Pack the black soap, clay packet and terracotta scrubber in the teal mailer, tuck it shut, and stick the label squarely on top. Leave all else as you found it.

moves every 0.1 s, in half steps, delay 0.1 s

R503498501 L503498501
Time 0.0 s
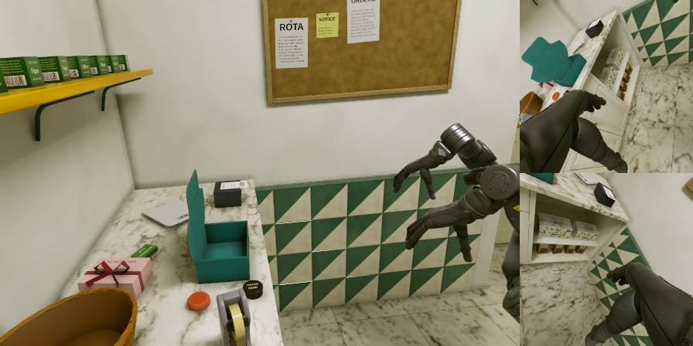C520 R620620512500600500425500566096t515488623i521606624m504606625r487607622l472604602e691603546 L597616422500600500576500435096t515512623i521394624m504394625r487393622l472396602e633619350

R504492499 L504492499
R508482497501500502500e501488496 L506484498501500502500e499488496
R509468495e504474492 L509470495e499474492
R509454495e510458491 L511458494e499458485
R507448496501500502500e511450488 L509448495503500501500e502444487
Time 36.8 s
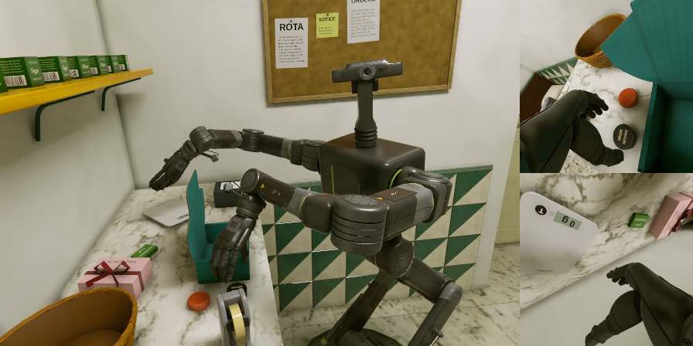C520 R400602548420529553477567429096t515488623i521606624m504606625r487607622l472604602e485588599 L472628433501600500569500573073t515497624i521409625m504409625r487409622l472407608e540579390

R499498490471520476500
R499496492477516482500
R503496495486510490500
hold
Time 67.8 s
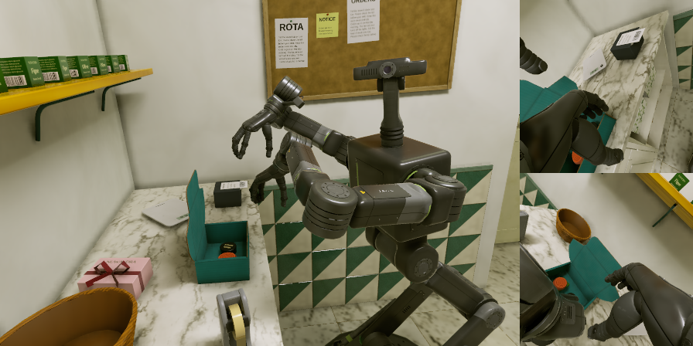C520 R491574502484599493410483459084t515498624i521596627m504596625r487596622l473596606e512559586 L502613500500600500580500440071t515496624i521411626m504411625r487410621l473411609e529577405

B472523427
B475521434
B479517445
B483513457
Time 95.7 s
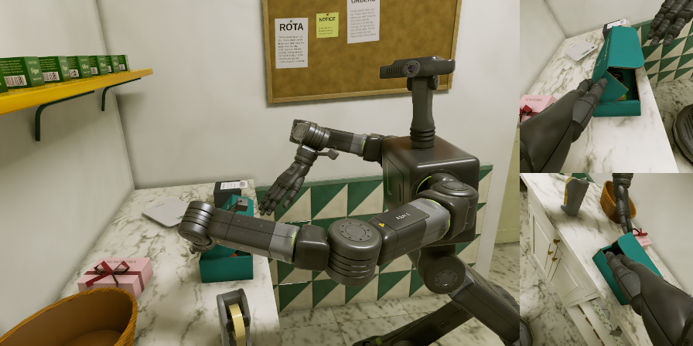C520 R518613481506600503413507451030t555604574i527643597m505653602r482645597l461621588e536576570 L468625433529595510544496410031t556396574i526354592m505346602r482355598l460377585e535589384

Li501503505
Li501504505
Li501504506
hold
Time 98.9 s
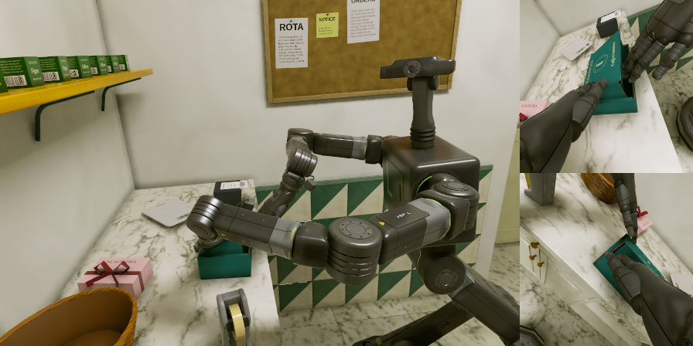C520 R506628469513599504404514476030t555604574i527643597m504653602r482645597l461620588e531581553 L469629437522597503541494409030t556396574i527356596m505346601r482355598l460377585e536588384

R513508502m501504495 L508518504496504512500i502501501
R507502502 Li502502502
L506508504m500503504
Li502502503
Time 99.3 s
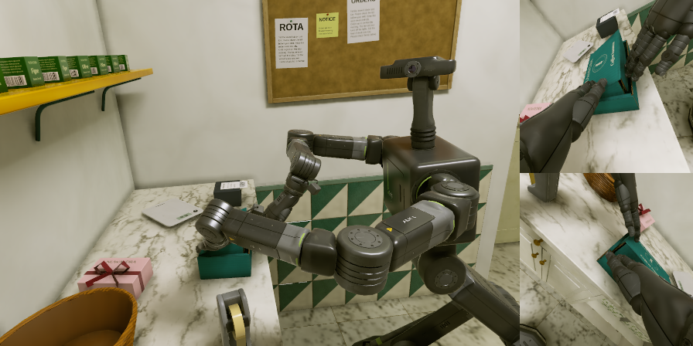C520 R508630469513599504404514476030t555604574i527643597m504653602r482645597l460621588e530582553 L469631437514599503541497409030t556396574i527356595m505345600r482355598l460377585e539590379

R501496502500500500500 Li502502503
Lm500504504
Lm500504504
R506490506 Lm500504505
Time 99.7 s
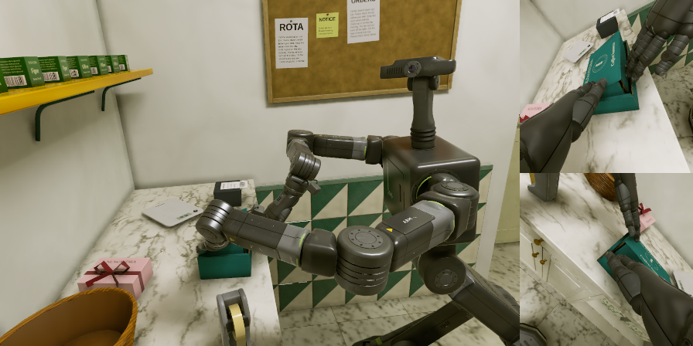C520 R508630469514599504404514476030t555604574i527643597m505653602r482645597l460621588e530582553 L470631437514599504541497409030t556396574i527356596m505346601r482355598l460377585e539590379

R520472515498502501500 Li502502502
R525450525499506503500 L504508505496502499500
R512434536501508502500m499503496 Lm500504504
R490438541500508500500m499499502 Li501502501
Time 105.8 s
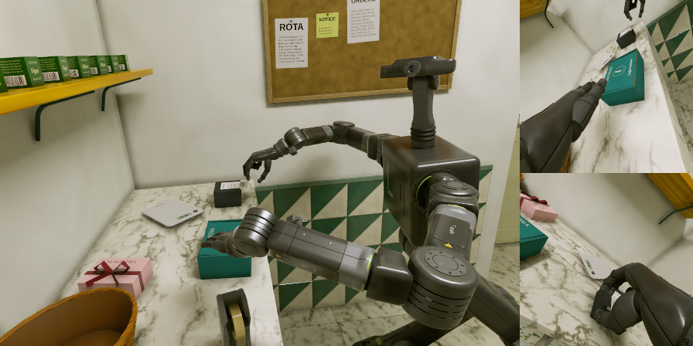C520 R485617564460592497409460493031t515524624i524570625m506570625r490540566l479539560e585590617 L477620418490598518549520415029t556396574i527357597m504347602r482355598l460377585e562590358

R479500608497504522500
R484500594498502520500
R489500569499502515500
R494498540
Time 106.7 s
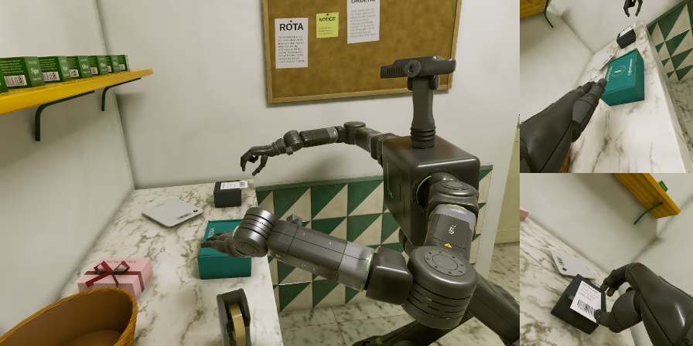C520 R480617587446584497416446495032t515523624i524570625m506570625r490540566l479539560e598593621 L477620418490598517549520415029t556396574i527357597m504347602r482355598l460377585e562590358

R501496497
hold
R501496497
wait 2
R501500497
R496516499
R487534500
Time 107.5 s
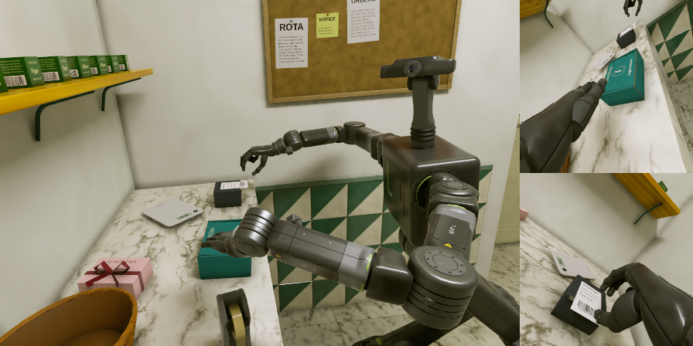C520 R480617586446584497416446495032t515523624i524570625m506570625r490540566l479539560e598593621 L477620418490598517549520415029t556396574i527357597m504347602r482355598l460377585e562590358

R484548501
R481550500
R483546499 L502498499
R483538499
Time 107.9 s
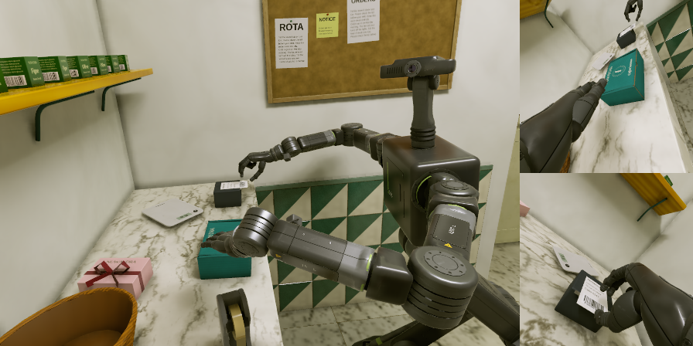C520 R477625586446584497416446495032t515523624i524570625m506570625r490540566l479539560e595594620 L477620418490598517549520415029t556396574i527357597m504347602r482355598l460377585e562590358

R485528499
R485518501
R483510499
R483502499e482500496
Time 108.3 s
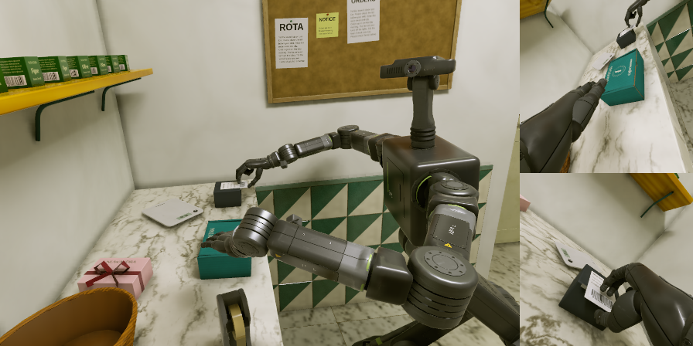C520 R473631586446584497416446495032t515523624i524570625m506570625r490540566l479539560e592597619 L477620418490598517549520415029t556396574i527357597m504347602r482355598l460377585e562590358

R489498499e489496497
Re493496498
R502498499
hold
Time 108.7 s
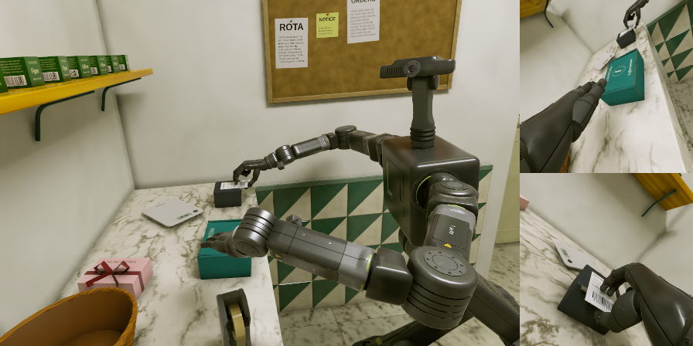C520 R471632586446584497416446495032t515523624i524570625m506570625r490540566l479539560e590596619 L477620418490598517549520415029t556396574i527357597m504347602r482355598l460377585e562590358

R502498499
R500494500t500505500i500495500m500495500
R502490499
R503488501t500505500i500495500
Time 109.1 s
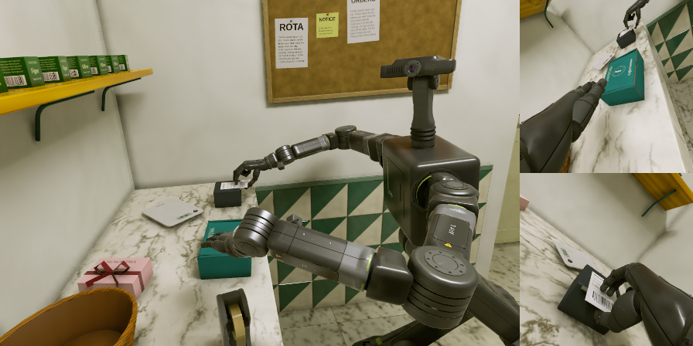C520 R471632586446584497416446495030t515524624i524569625m506569625r490540566l479539560e589596619 L477620418490598517549520415029t556396574i527357597m504347602r482355598l460377585e562590358

R504488501t500505500i500494500m500495500
R504488501t500504500i500495500m500495500
R504486499t500504500i500494500
R502486499t500504500i500494500m500495500
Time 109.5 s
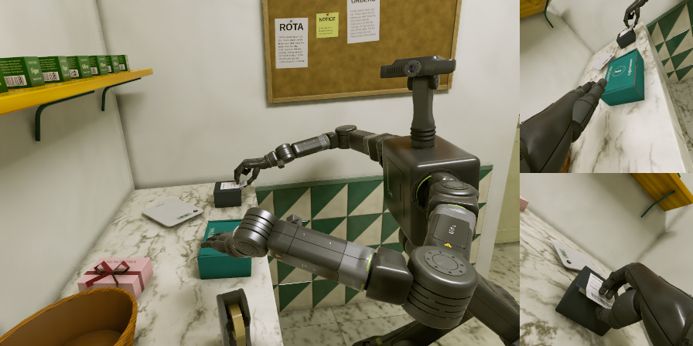C520 R471630586446584497416446495017t515530624i524562626m506562625r490540566l479539560e590596619 L477620418490598517549520415029t556396574i527357597m504347602r482355598l460377585e562590358

R502486499t500504500i500494500m501495500
R504488499t500505500i500494500
R504486499t500505500i500494500m500495500
R504486499t500505500m500495500
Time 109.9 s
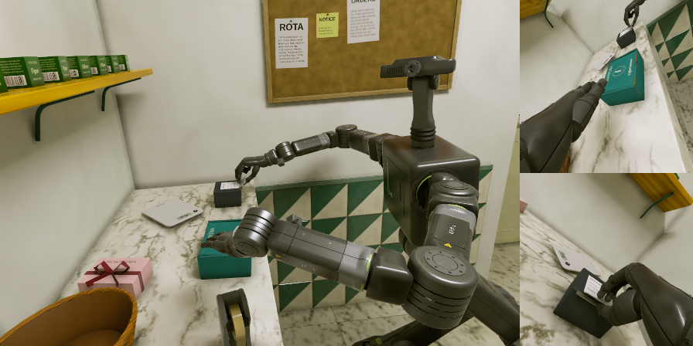C520 R471628586446584497416446496006t515535624i524555626m507556625r490540566l479539560e590595619 L477620418490598517549520415029t556396574i527357597m504347602r482355598l460377585e562590358

R502486499t500505500m500495500
R502488499t500505500
Rt500505498i499495498m500498499r500500499l500500499
Rt501510496i498492497m499496497r500500497l501500497
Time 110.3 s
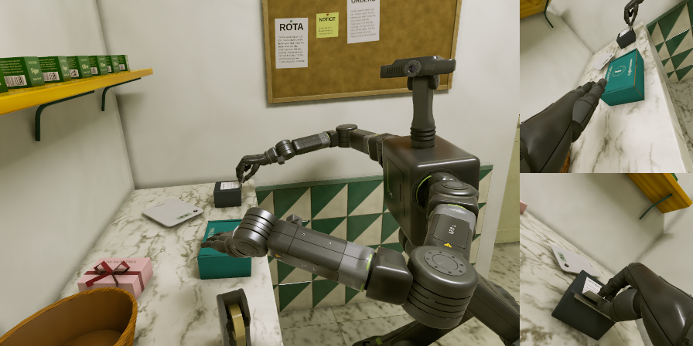C520 R471626586446584497416446496000t515539625i524552626m507552626r490540566l479539560e590595619 L477620418490598517549520415029t556396574i527357597m504347602r482355598l460377585e562590358

Rt501514494i497491497m499494496
Rr500500497
Rt501514495i497491497r500500497l501500497
hold
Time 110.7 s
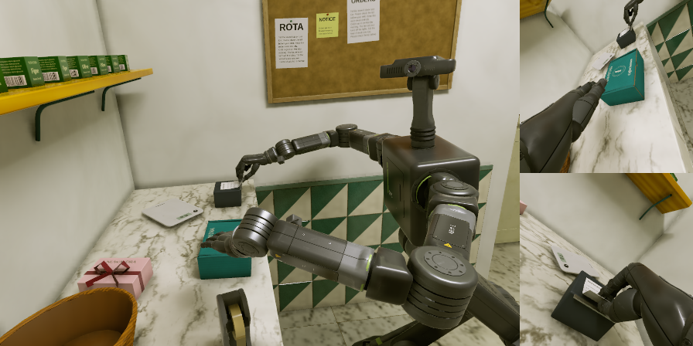C520 R471626586446584497416446495000t515540624i524551626m506551625r490540563l479539557e590595619 L477620418490598517549520415029t556396574i527357597m504347602r482355598l460377585e562590358

R504498501r500500497
R505498503r500500497l500500498
hold
R505496503500502500500r500501497l500500498
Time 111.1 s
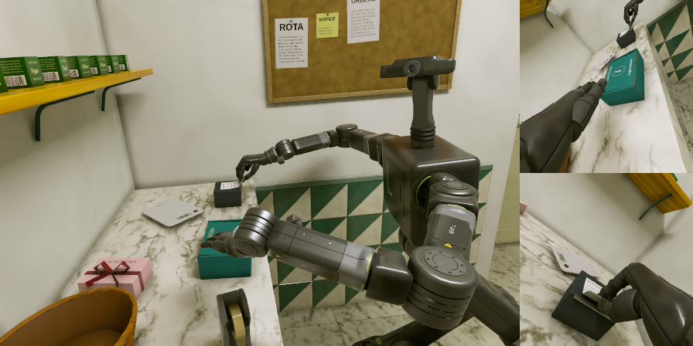C520 R471626586446584497416446495000t515540624i524550626m506551625r491540560l479539555e590595619 L477620418490598517549520415029t556396574i527357597m504347602r482355598l460377585e562590358

hold
hold
R500488500i498492497r499501499l500501499 L507498508500492500500
R497478499 L512502517500482500500
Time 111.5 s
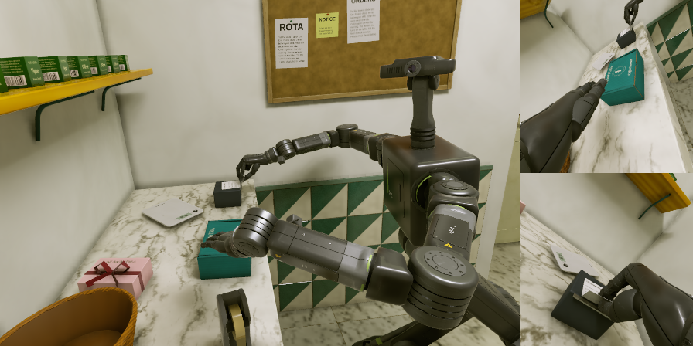C520 R471626587446584497416446496000t514540624i523550626m506552625r491541557l479539553e591595619 L477620418490598517549520415029t556396574i527357597m504347602r482355598l460377585e562590358

R493462498 L520504527499472498500
R491450499i498493497m499494497r500501499l500501499 L523504532497466497500
R487432498 L526502536497462499500
R484422495500498500500 L525502536497464499500
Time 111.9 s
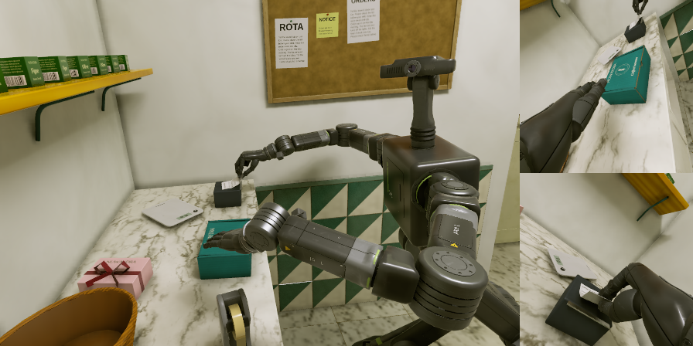C520 R470620587446584497416446496000t514540624i524549625m506552625r490542557l479540552e589593619 L480621422489598515561519423029t556396574i527357597m504347602r482355598l460377585e565589357

R483420480500492500500e479474494 L521502531499470498500
R484428459501484502500 L516500524499476498500
R489454434501472502500
R495478415500464500500
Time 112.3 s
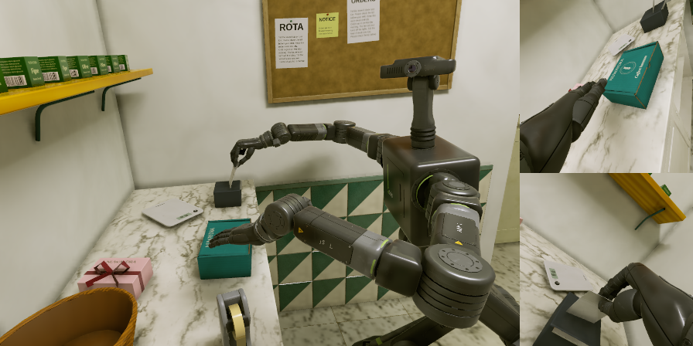C520 R467606583446584495416446492000t514540624i524550625m506552625r490542556l478541551e585589617 L484621428487599511576517437029t556396574i527357597m504347602r482355598l460377585e566588356

R498494406500458500500 L502498499
R500496403500458500500
R499496401500458500500
R499496401500458500500
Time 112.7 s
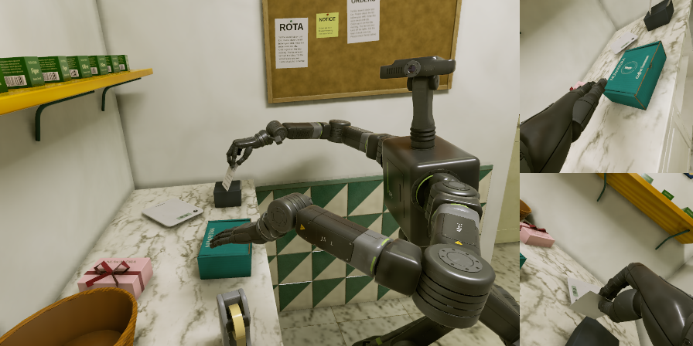C520 R466604566449584482421446472000t514540624i524550625m506552625r490542556l478541551e579588615 L484621429487599511577517439029t556396574i527357597m504347602r482355598l460377585e566588356

R498498399500458500500e449504475
R499498401500458500500e446508471
R499496401498458501500e443512466
R499498401498458501500
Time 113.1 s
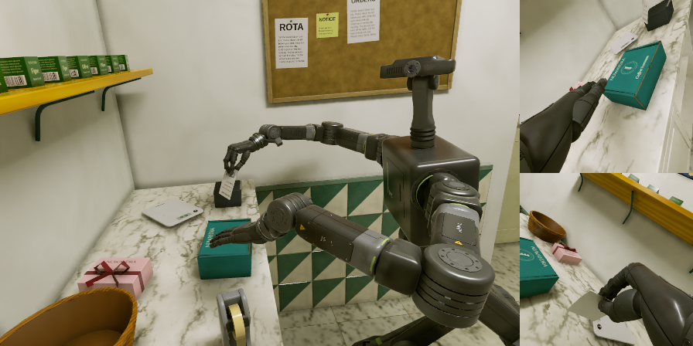C520 R465603547456584469431446451000t514540624i524550625m506552625r490542556l478541551e570589611 L484621429487599511577517439029t556396574i527357597m504347602r482355598l460377585e566588356

R499496401499458503500
R498498399501456502500
R499498401500458500500t503514494r500501499l500501500
R498496399500458500500e431514432
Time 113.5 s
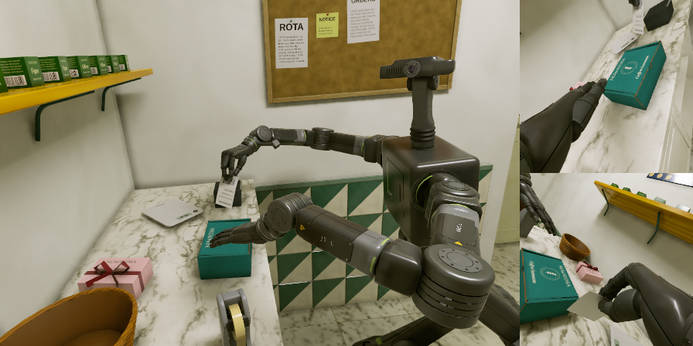C520 R465603528466584458447446435000t514540624i524550625m506552625r490542556l478541551e558593602 L484621429487599511577517439029t556396574i527357597m504347602r482355598l460377585e566588356

R497498402500458500500e433508425
R498496399500458500500
R498498399500458500500
R497498402500458500500
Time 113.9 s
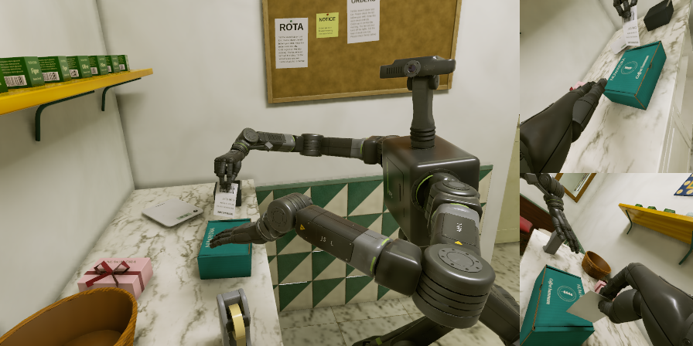C520 R464603508479584450467446423000t515540624i524550625m506552625r490543556l478542551e545595589 L484621429487599511577517439029t556396574i527357597m504347602r482355598l460377585e566588356

R497498402498458501500
R497496406498460501500
R498496417501466502500
R500496437501474502500
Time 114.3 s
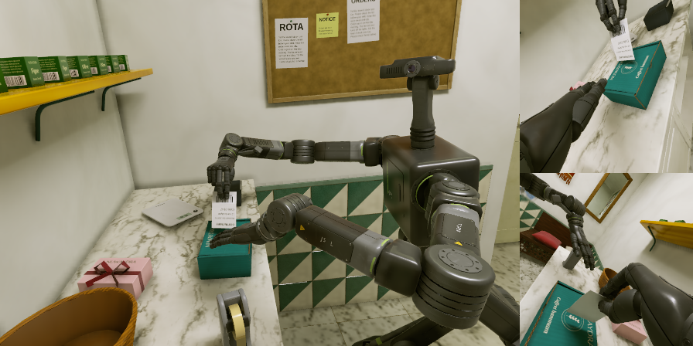C520 R464603489494584446489445417000t515540624i524550625m506552625r490543556l478542551e534596568 L484621428487599511577517439029t556396574i527357597m504347602r482355598l460377585e566588356

R501498466500486500500
R503498489500494500500
hold
hold
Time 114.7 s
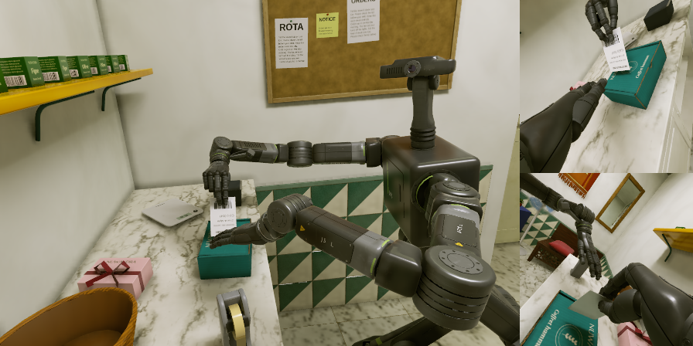C520 R464603480500584446500446416000t515540624i524550625m506552625r490543556l478542551e530593555 L484621428487599511577517439029t556396574i527357597m504347602r482355598l460377585e566588356

hold
hold
hold
L503498501
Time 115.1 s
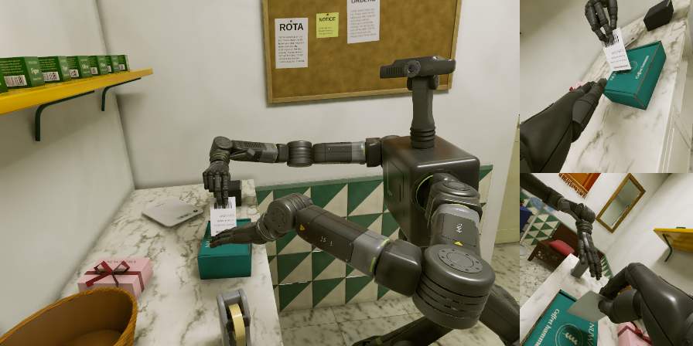C520 R464603481500584446500446416000t515540624i524550625m506552625r490543556l478542551e530593554 L484621428487599511577517439029t556396574i527357597m504347602r482355598l460377585e566588356

L503498501
hold
L503498501
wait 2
R504508486501506496500e501502502
R506518473499512492500e501508508
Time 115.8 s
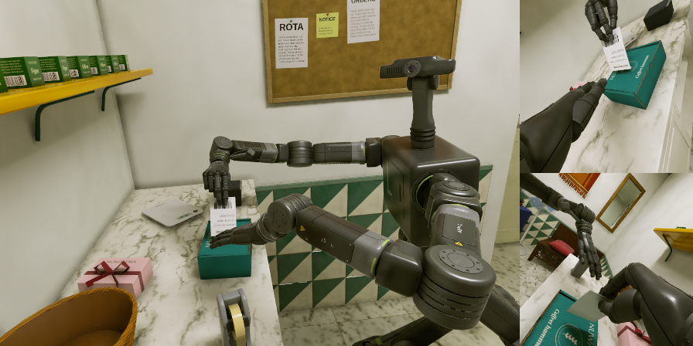C520 R464603480500584446500446416000t515540624i524550625m506552625r490543556l478542551e530593555 L484622428487599511577517439029t556396574i527357597m504347602r482355598l460377585e566588356

R506524468499514492500
R504524480500510494500
R502524499
R501524516499502498500
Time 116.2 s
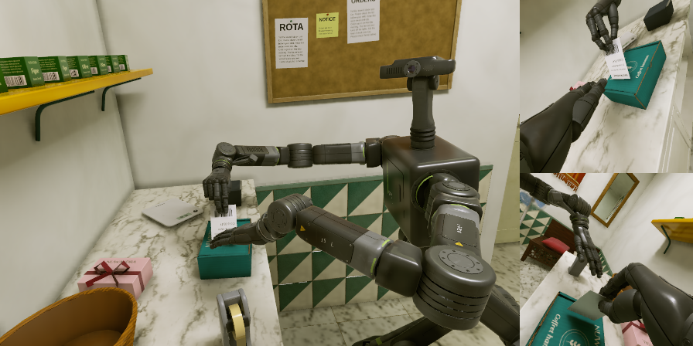C520 R464608475500584446491446416000t515540624i524550625m506552625r490543556l478542551e531595556 L484621428487599511577517439029t556396574i527357597m504347602r482355598l460377585e566588356

R502526531
R504528537
R504530537
R502530533
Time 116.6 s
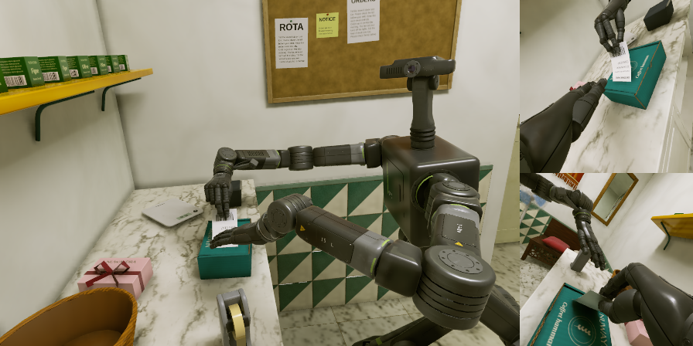C520 R464614480500584446490446416000t515540624i524550625m506552625r490543556l478542551e531599559 L484621428487599511577517439029t556396574i527357597m504347602r482355598l460377585e566588356

R503532528
R502532525
R502532520
R503530516
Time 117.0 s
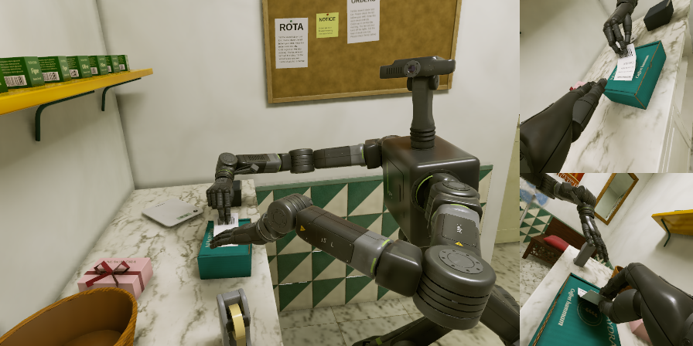C520 R464620485500584446490446416000t515540624i524550625m506552625r490543556l478542551e533603563 L484621428487599511577517439029t556396574i527357597m504347602r482355598l460377585e566588356

R502528514
R502526512
R501516510
hold
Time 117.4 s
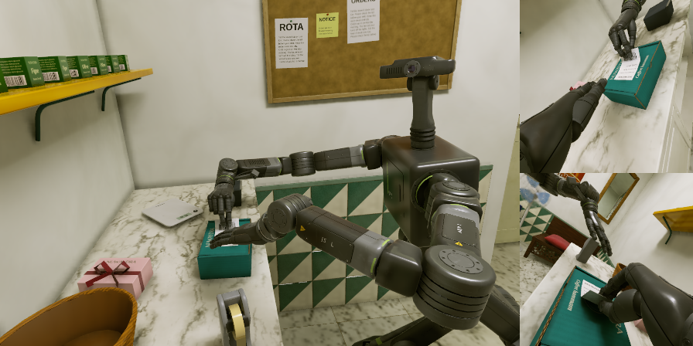C520 R464626487500584446490446416000t515540624i524550625m506552625r490543556l478542551e534606563 L484621428487599511577517439029t556396574i527357597m504347602r482355598l460377585e566588356

hold
Rt502514496i498492497
hold
hold
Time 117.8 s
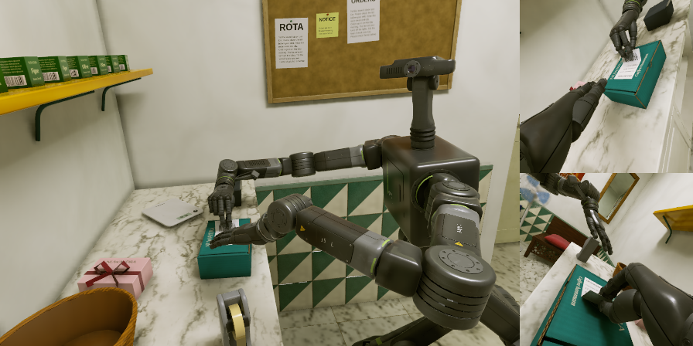C520 R464626488500584446490446416000t515540624i524550625m506552625r490543556l478542551e534607564 L484621428487599511577517439029t556396574i527357597m504347602r482355598l460377585e566588356

R503498501
hold
hold
L497510518503508501500
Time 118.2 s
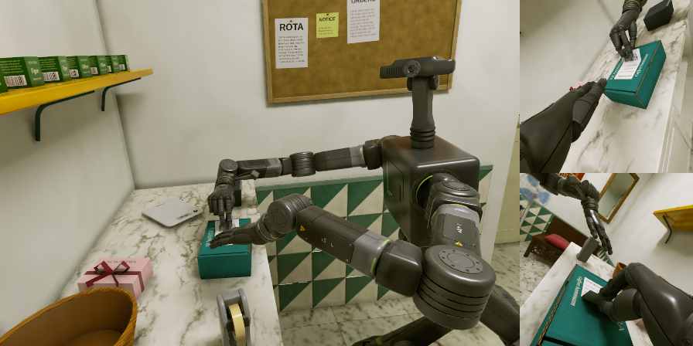C520 R464626488500584446490446416000t515540624i525550626m506552625r490543556l478542551e534606564 L484621428487599511577517439029t556396574i527357597m504347602r482355598l460377585e566588356

L491526537503518503500
L485544556506526506500
L483552564506532506500
L481556569509536508500
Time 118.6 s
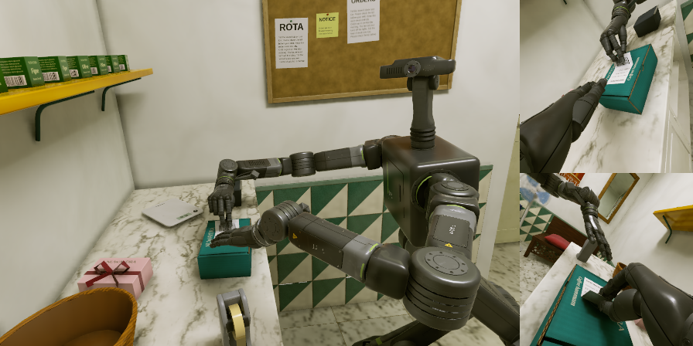C520 R464626488500584446490446416000t515540624i525550626m506552625r490543556l478542551e534606564 L482627435486598515569521431029t556396574i527357597m504347602r482355598l460377585e563590358

L481554571509536508500
L481552565508534506500e453532537
L485548557506528506500
L491546537504518505500
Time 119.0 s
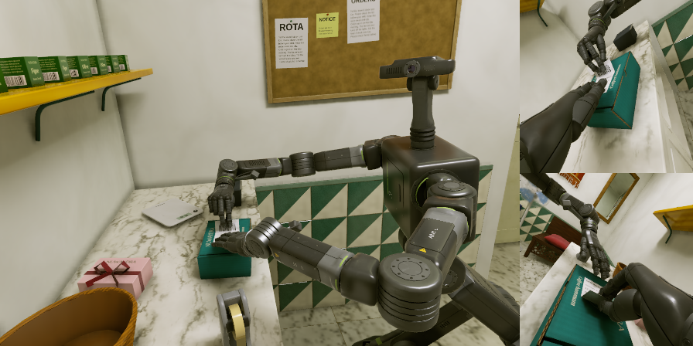C520 R464626488500584446490446416000t515540624i525550626m506552625r490543556l478542551e534606564 L478638448487596523551527418029t556396574i527357597m504347602r482355598l460377585e554596364

L498544520
L501536504
L503534501m500501502
L504526501m500501502
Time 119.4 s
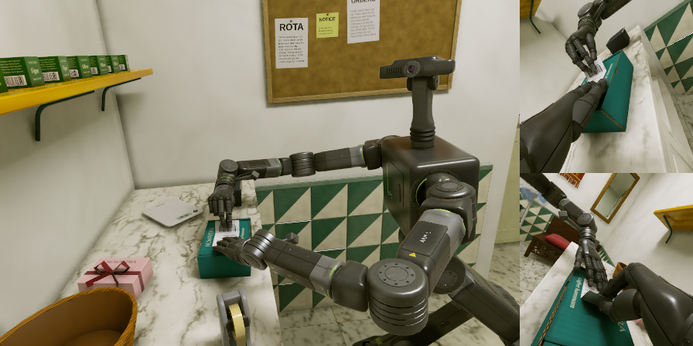C520 R464627488500584446490446416000t515540624i525549625m506552625r490543556l478542551e534607564 L477645452485595526545530416031t556396574i527356596m505344599r482354595l460377585e551601367

R501494504
Li499503504m499504505
L504510501i499504505m499506507
L504490501m499507508r500504505l500501501
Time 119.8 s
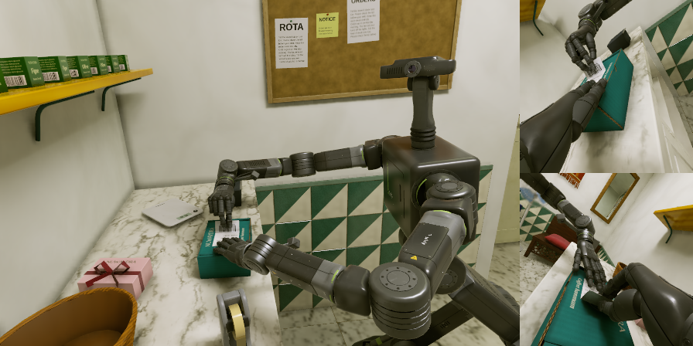C520 R464627488500584446490446416000t515540625i525549625m506552625r490543556l478542551e534607563 L477646452484595528545533417033t556396574i527354593m505343597r482352593l460377585e552602367

L504468505r500505506
L502464527i500504505m500506508r501505506
Ri496491497 L503476547i500502502m500505506
L502502546i500499499m501500500r500499499e474490523
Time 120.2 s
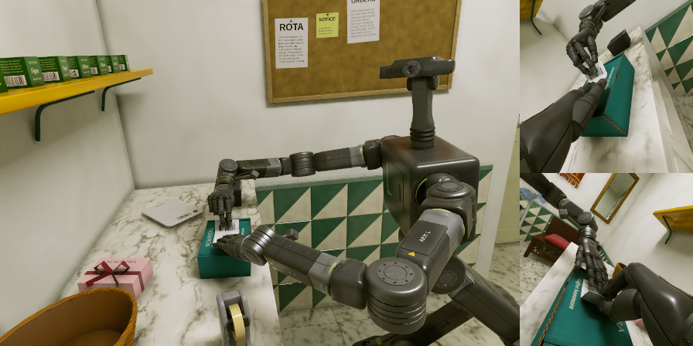C520 R464626488500584446490446416000t515540624i525549625m506552625r490543556l478542551e534606564 L477642454486595526545530416028t556396574i526358599m504349605r482357599l460378585e550600367

L502524525m500498497
R503500501 L503534508
Rt503515494i499493497 L505536503m500498498r500499499
L504528501i500500499
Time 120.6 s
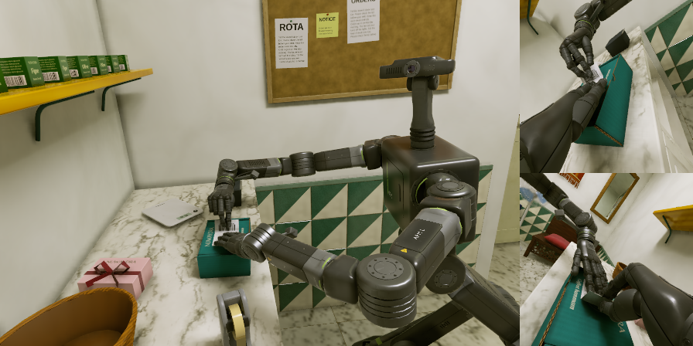C520 R464626488500584446490446416000t514539625i523548625m506551625r490543556l478542551e534606564 L477645459485595527545531416031t556396574i526356596m504345599r482354596l460378585e547600370

L503520501494502496500i501502502m501503503
Lm501503504
L503514503i501503503m501504506
Li500503504r500504505
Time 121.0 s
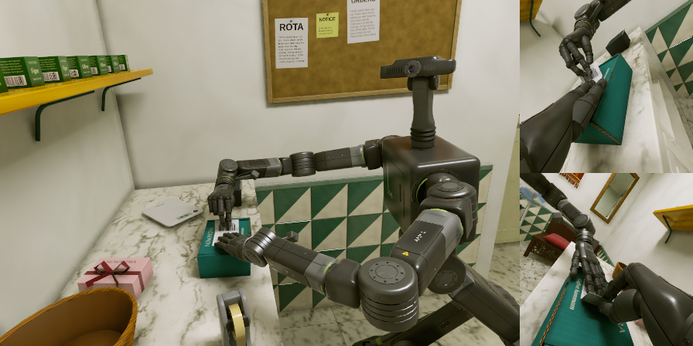C520 R464626488500584446490446416000t514538624i524547625m506550624r490543556l478542551e534606563 L477646459484595528545532417033t556396574i527354593m504343597r483352594l460377585e548602370

Rt502508498i499498499m500498499 Lm501507508
Rt500501500i500501500m500500501 Lm501508508r500505506
Rt500499500m500501500 Li500505506m501508509
Rt500499500i500502501m500502500 Li500505506r500505506
